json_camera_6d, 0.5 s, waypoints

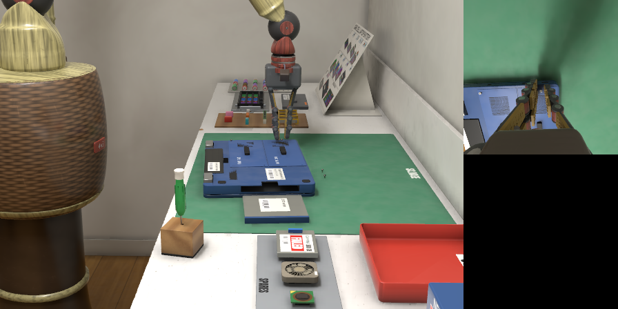R 134 -63 1830, 0 96 28, 100 -1 2, 14. Base. Camera 511, -1 -96 -28
{"arm": {"position": [0.134, -0.063, 1.830], "rotation": [-0.021, -0.282, 0.959, 1.000, -0.006, 0.020], "gripper": 0.014}, "base": [0.000, 0.000, 0.000]}

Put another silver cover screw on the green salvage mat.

{"arm": {"position": [0.134, -0.058, 1.831], "rotation": [-0.021, -0.282, 0.959, 1.000, -0.007, 0.020], "gripper": 0.000}, "base": [0.000, 0.000, 0.000]}
